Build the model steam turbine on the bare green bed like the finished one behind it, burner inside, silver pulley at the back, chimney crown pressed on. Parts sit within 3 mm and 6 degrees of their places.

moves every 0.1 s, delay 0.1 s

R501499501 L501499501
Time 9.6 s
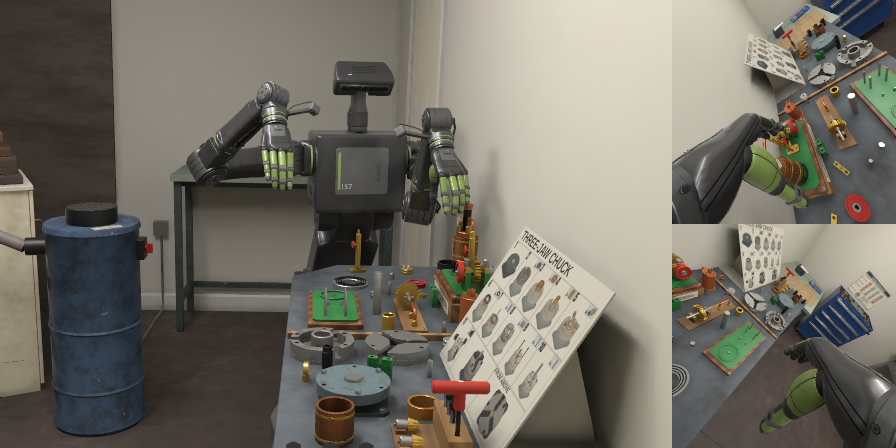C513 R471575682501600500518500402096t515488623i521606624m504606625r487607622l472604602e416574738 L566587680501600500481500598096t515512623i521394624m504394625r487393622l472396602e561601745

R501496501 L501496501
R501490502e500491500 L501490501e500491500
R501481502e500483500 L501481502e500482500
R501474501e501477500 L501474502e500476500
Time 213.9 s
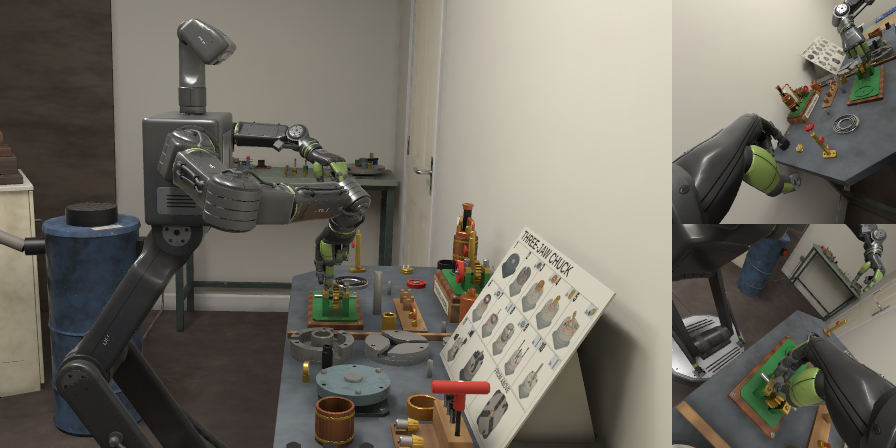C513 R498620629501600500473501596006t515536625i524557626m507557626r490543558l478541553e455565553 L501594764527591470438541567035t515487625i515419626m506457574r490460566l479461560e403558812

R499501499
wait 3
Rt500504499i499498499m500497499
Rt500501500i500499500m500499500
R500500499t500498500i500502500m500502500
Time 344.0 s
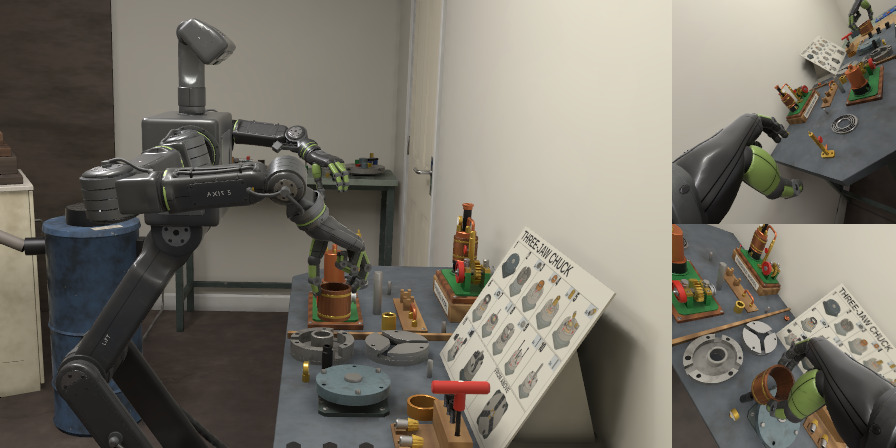C513 R501600558500600500589500546051t515511624i524576625m507577625r490542556l478542551e407561547 L500595763527591470438541567067t515494624i524412625m506412625r490460566l479461560e402555812

R502491556501487500500e514498497
R502492556501487501500e519498497
R502491556501487500500
R503490556500487500500
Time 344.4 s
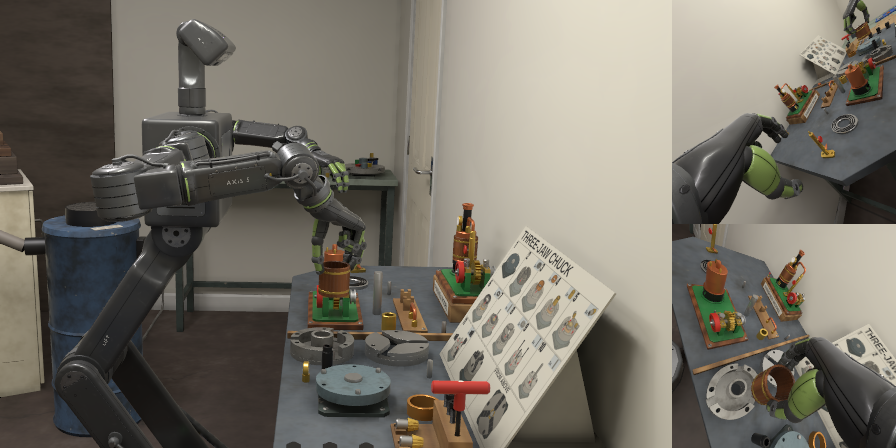C513 R501597582500600500578500562051t515511624i524576625m507577625r490542556l478542551e412560546 L500595763527591470438540567067t515494624i524412625m506412625r490460566l479461560e402555812

R502492555500487500500
R502491556500487500500
R502491556501487500500t502513499r499501499
R502491555501487500500
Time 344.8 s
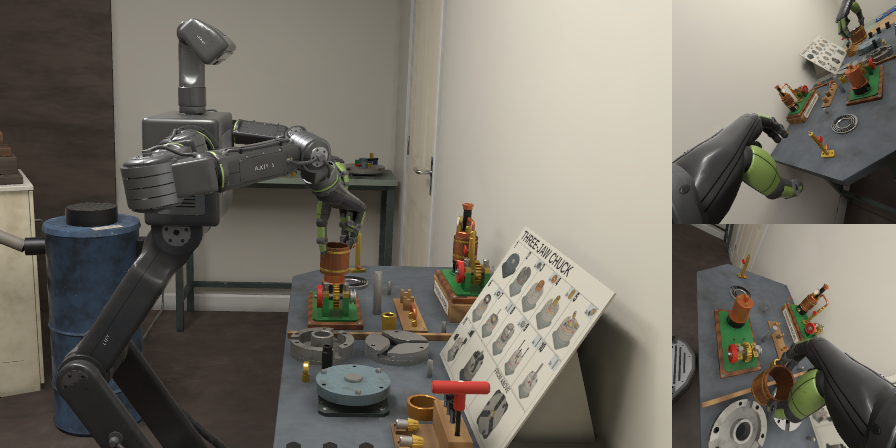C513 R502593606500600499565501576051t515511624i524576625m507577625r490542556l478542551e426555545 L500595763527591470438541567067t515494624i524412625m506412625r490460566l479461560e402555812

R501491555500487500500
R501491555500487500500e550483513
R502491555500488500500e550479517
R502491556501488500500
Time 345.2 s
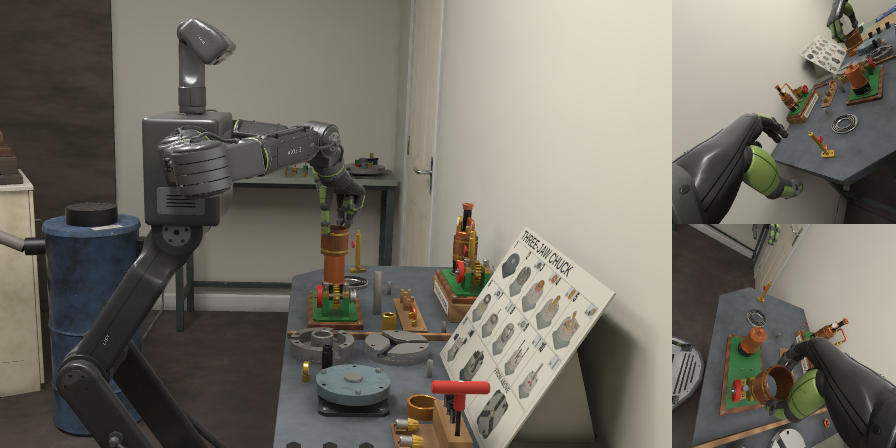C513 R502590630500600499548501587051t516510624i524576625m507577625r490543556l478542551e446549549 L500595763527591470438540567067t515494624i524412625m506412625r490460566l479461560e402555812

R501491554501487500500
R501492551500488500500
R501497542500490499500
R501506529501493499500e525495521
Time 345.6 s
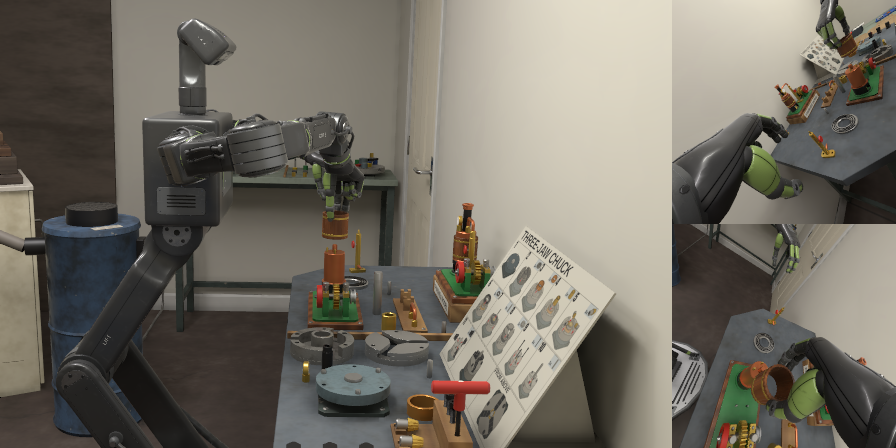C513 R502587654500600499531501595051t516510624i524576625m507577625r490543556l478542551e468542561 L500595763527591470438540567067t515494624i524412625m506412625r490460566l479461560e402555812

R500512516501496500500
R499512505
R499508499
R499503498
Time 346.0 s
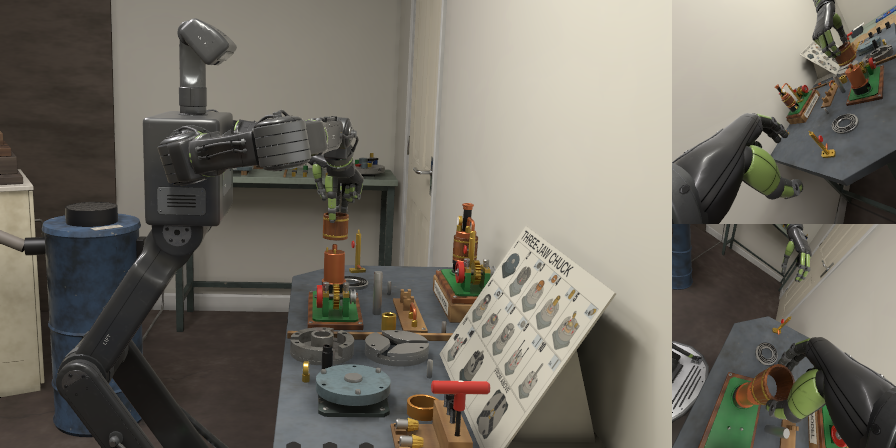C513 R502591663500600499524501597051t516510624i524577625m507577625r490543556l478542551e475541567 L501595763527591470438541567067t515494624i524412625m506412625r490460566l479461560e402555812

hold
R499499499500500499500
hold
hold
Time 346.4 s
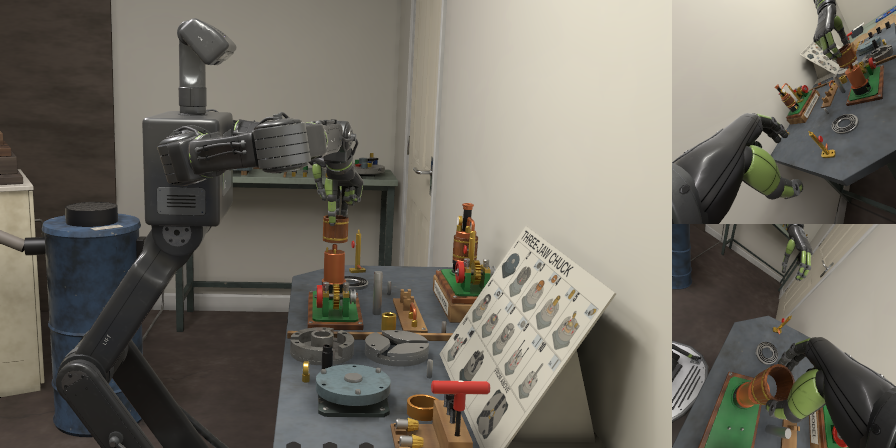C513 R502592663500600499525501597051t516510624i524577625m507577625r490543556l478542551e475542567 L500595763527591470438541567067t515494624i524412625m506412625r490460566l479461560e402555812

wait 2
R498500498
R498500497
R498499497
hold
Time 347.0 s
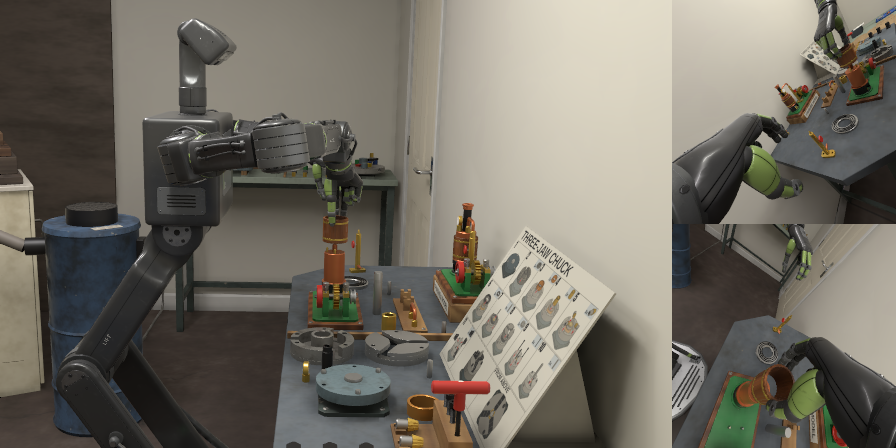C513 R502592663501600499525501597051t516510624i524577625m507577625r490543556l478542551e475542567 L501595763527591470438541567067t515494624i524412625m506412625r490460566l479461560e402555812

Rt500513499
hold
R499500499
R499504499500500501500
R499508499
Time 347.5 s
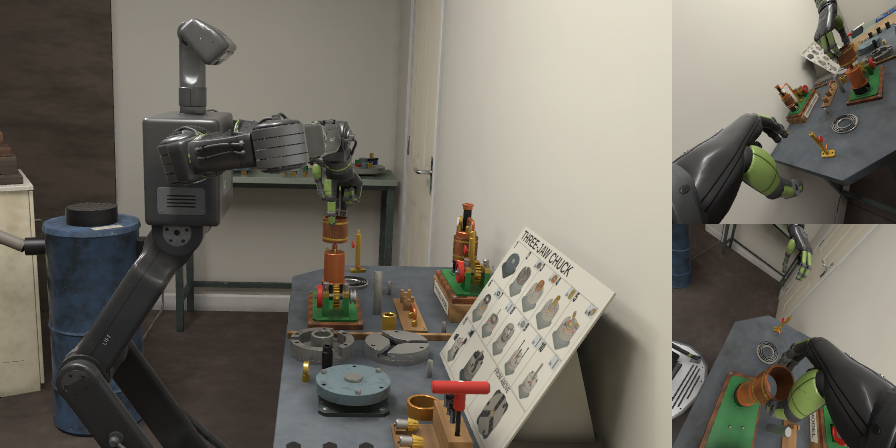C513 R502592662501600499525501597051t516511624i524576625m507577625r490543556l478542551e475542567 L501595763527591470438541567067t515494624i524412625m506412625r490460566l479461560e402555812

R499510499
R499510499
R499507499
R499504499
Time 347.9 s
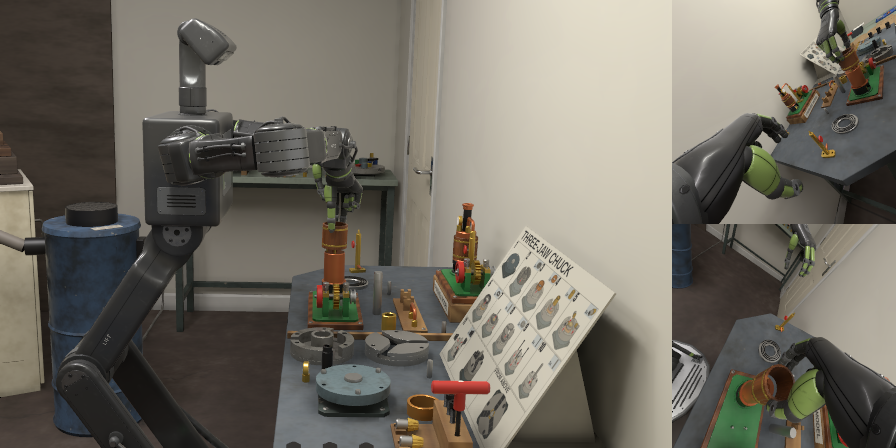C513 R502596662499600499525501597051t515511624i524576625m507577625r490543556l478542551e475544567 L501595763527591470438541567067t515494624i524412625m506412625r490460566l479461560e402555812

R499502499
hold
hold
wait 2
R499502499499500500500
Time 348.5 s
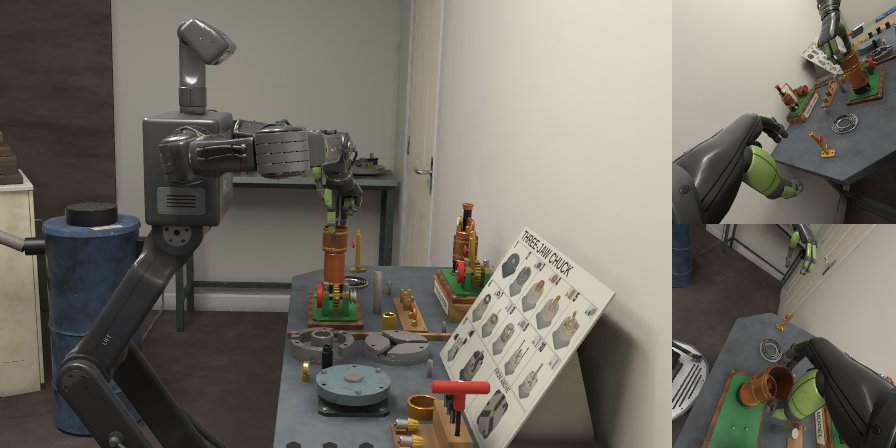C513 R502598662499600499525501597051t515511624i524576625m507577625r490543556l478542551e475545567 L501595763527591470438541567067t515494624i524412625m506412625r490460566l479461560e402555812

R498505500
R498505500
R499504499
hold
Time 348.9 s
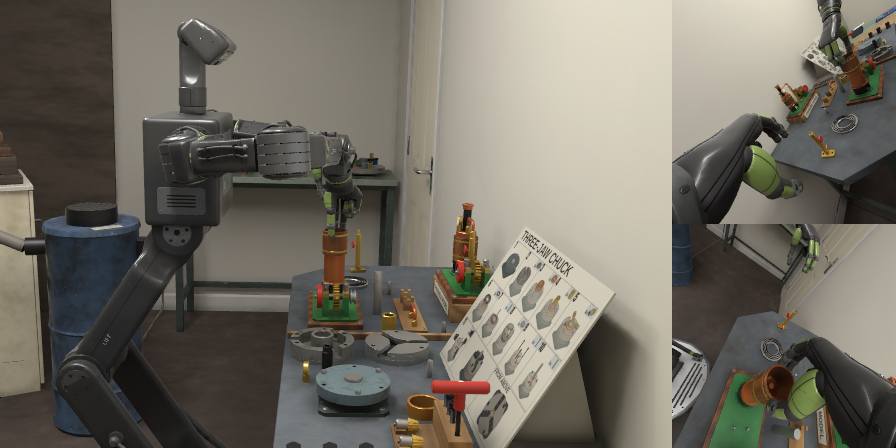C513 R502599663499600498525502597051t515511624i524576625m507577625r490543556l478542551e476545567 L501595763527591470438541567067t515494624i524412625m506412625r490460566l479461560e402555812

hold
hold
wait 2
R499508499
R499517499
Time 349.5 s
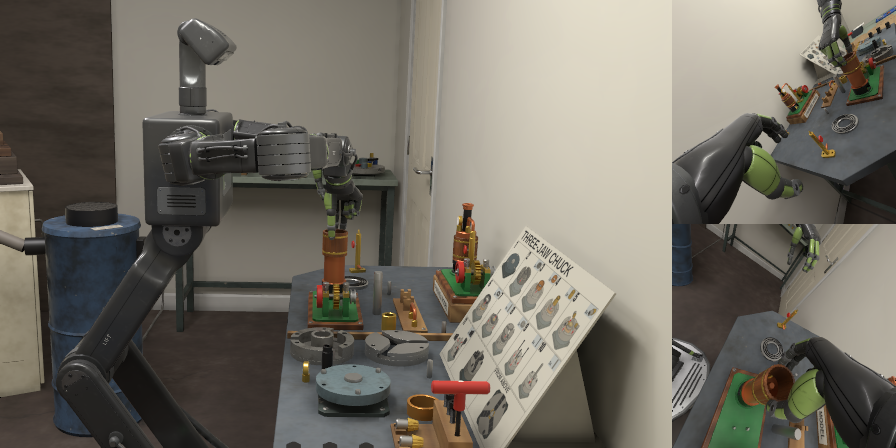C513 R502600663500600498525502597051t515511624i524577625m507577625r490543556l478542551e476545567 L501595763527591470438541567067t515494624i524412625m506412625r490460566l479461560e402555812

R499523499499500501500e504507502
R499523499e504508502
R499522499500500501500e503509502
R500520498e502508501
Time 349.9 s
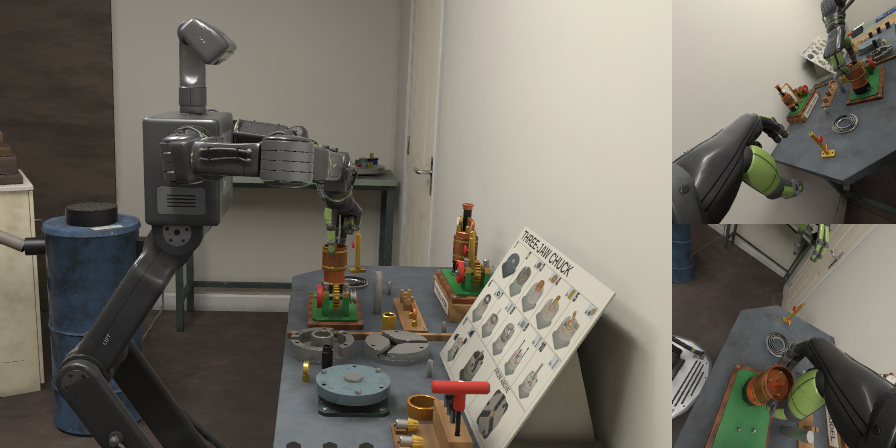C513 R502610663498600498525503597051t515510624i524576625m507577625r490543556l478542551e477549568 L501595763527591470438541567067t515494624i524412625m506412625r490460566l479461560e402555812

R500515499
R499509499499500500500
R499504499
hold
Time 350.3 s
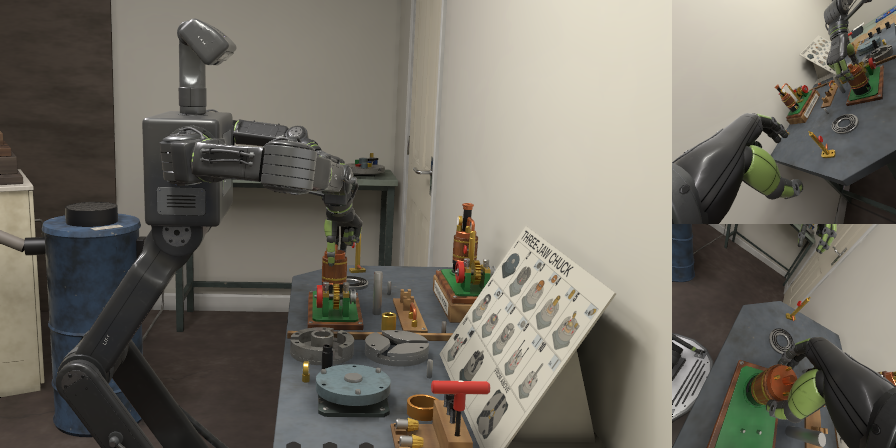C513 R502616663498600497525503597051t515510624i524576625m507577625r490543556l478542551e478551569 L500595763527591470438541567067t515494624i524412625m506412625r490460566l479461560e402555812

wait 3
Rt500507500i499497500m500497500
Rt499500500i500499500m500499500
R499499499t500498500i500502500m500502500
R499498499t500496500i500504500m500504500
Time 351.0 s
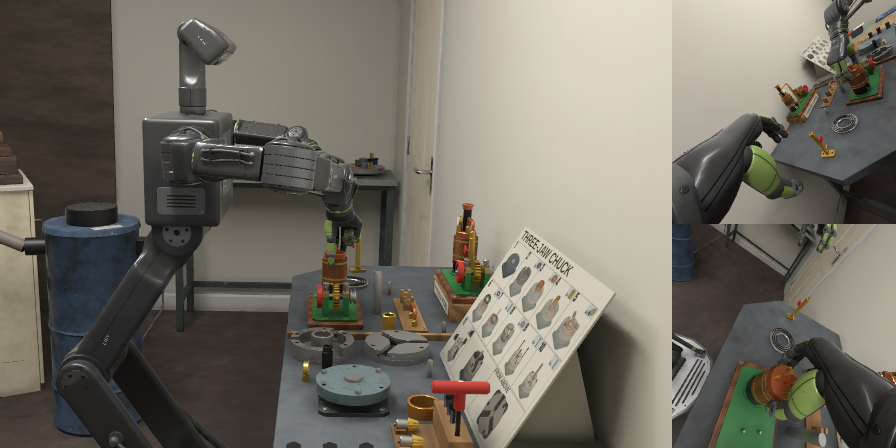C513 R502616663498600497525503597053t515509624i524577625m507577625r490543556l478542551e478552569 L500595763527591470438541567067t515494624i524412625m506412625r490460566l479461560e402555812

R499490499t500494500i500511500m500510500r500499502l500499501
R499481499t500495500r501497503l500500503
R499478499t500499500i500506500r500498506l500499503
R499480499t500502500r500499504l501498506
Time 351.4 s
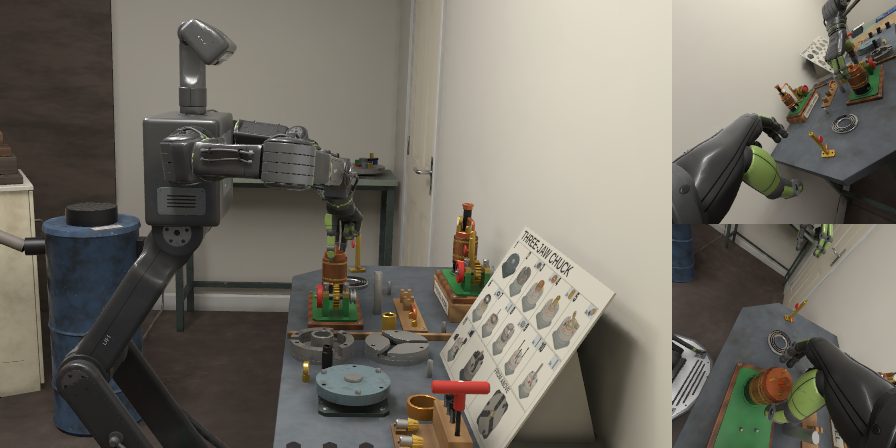C513 R502611663498600497525503597068t515503624i524587625m507586625r490541558l478541553e478550568 L501595763527591470438541567067t515494624i524412625m506412625r490460566l479461560e402555812

R499484498r500500503
R499489498r500500502l500500503
R499495499t500501500r500500502l500500502
Rr500500502
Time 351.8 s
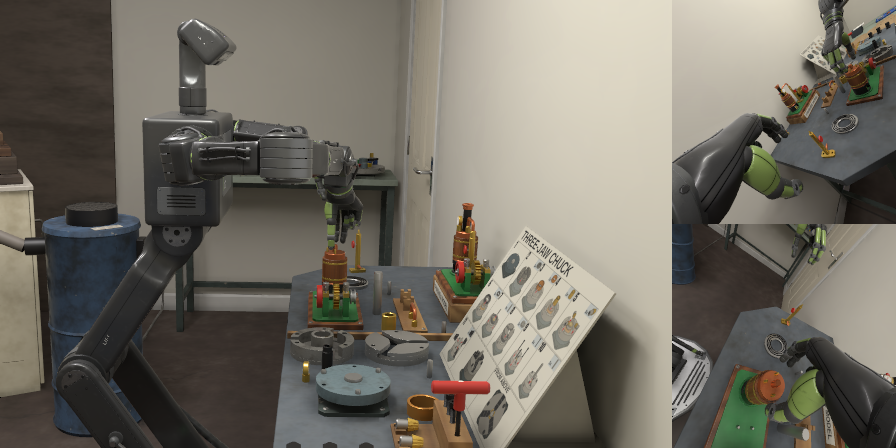C513 R502605662498600497525504597067t515506624i524587625m507587625r490540562l478540558e477547568 L500595763527591470438541567067t515494624i524412625m506412625r490460566l479461560e402555812

Rr500500502
R499499499r500500502l501500501
Rr500500502
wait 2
Li499499500m500501500
Lt500504501i497495501m499513496
Lt500510500i495489500m498534480
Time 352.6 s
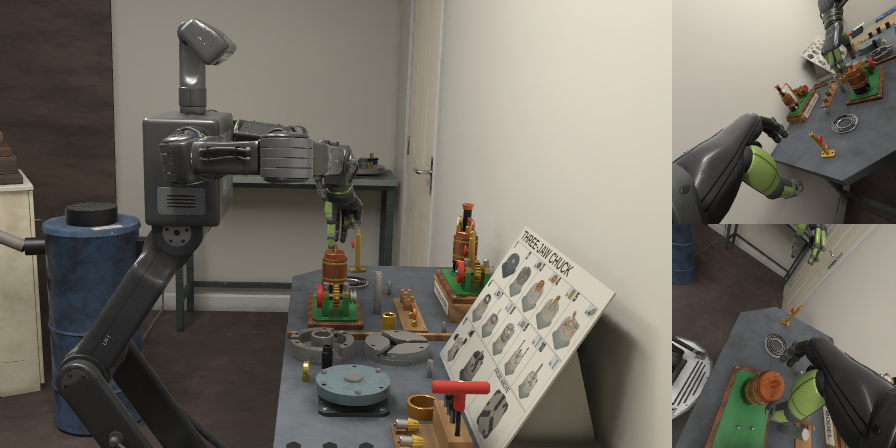C513 R502605662498600497525504597066t515506624i524587625m507587625r490540566l479539559e477547568 L501595763527591470438541567067t515494624i524412625m506413625r490460566l479461560e402555812

Lt500515499i494488500m499540462
Lt500514498i494488498m501530459
hold
hold
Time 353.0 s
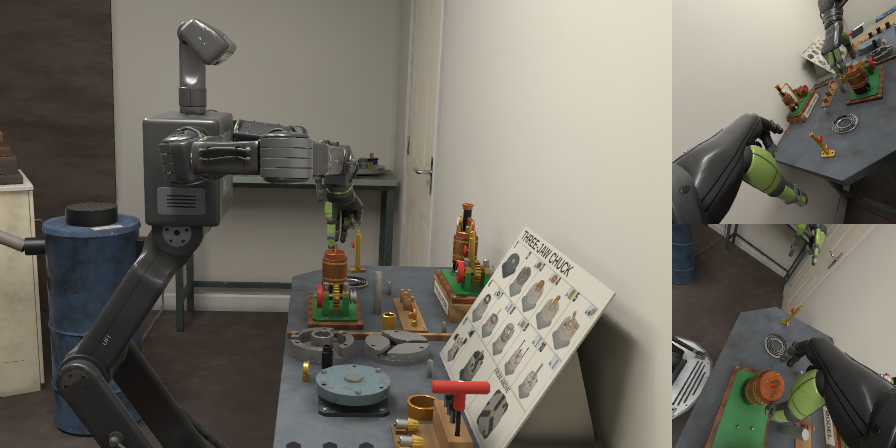C513 R502605662498600497525504597066t515506624i524587625m507587625r490540566l479539559e477547568 L501595763527591470438541567070t515510624i517396625m506455585r490460566l479461560e402555812

Lm500501494
Lm500500495
R499493498501500500500 Lt500489501i499511501
R499482496
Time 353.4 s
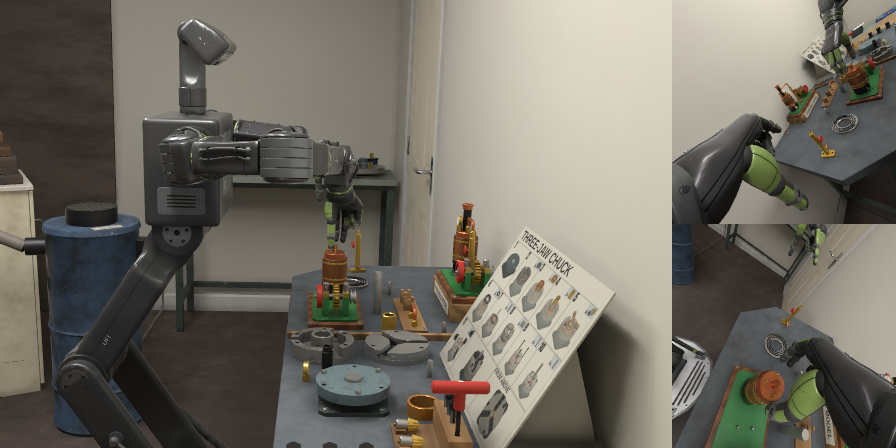C513 R502605662498600497525504597066t515506624i524587625m507587625r490540566l479539559e477547568 L501595763527591470438541567071t515512623i515395624m506457576r490460566l479461560e402555812

R499477485502503498500 Lt500486501i500513501
R498481466505507496500 Lt500488500i500512500
R497488451508510495500e442509460 Lt500487500i500513500
R497493444510511495500e433513464 Lt500487500i500512500
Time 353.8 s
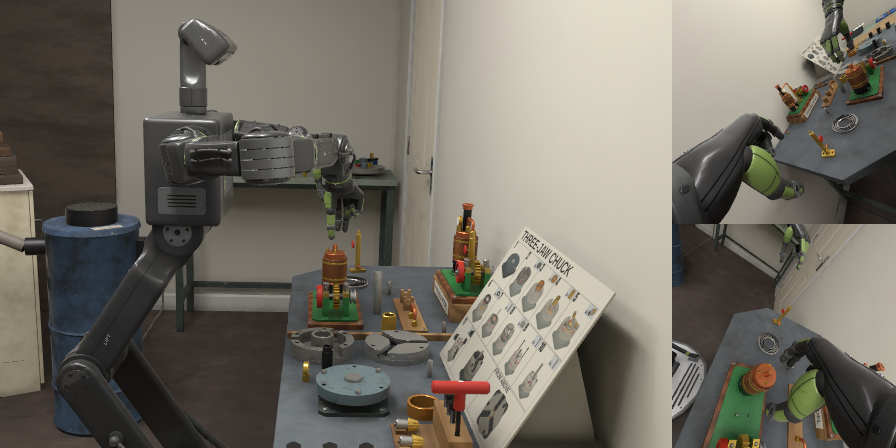C513 R503597653501600502531497595066t515506624i524587625m507587625r490540566l479539559e469547561 L501595764527591470438541567046t515495624i515413625m506457575r490460566l479461560e402555812

R498496444510511495500 Lt500488500i500512500
R498498445509511494500 Lt500489500i500512500
R498497445509511494500 Lt500491500i500512500
R499497444509511494500 Lt500491500i500505500
